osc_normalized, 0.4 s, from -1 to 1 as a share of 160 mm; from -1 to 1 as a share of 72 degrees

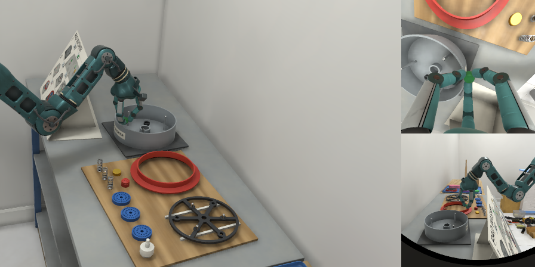R 558 140 129, 6 1 -100, -99 13 -6, 16, tips 0 -14 152, 15 9 152, -16 9 152. Base. Camera 108 -1301 945, 40 78 -49, 91 -39 13

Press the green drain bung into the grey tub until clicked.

[0.319, 0.470, 0.077, -0.037, 0.117, 0.114, 0.98, 0.000, 0.000, 0.000, 0.000, 0.000, 0.000, 0.000, 0.000, 0.000, 0.000, 0.000, 0.000]
